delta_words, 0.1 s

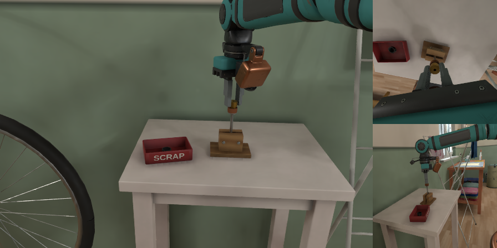R 130 260 802, 0 100 0, 91 0 40, 23. Camera 1214, 0 38 93, 100 -1 0

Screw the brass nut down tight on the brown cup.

R left 1 down 1 cw 4 open 11
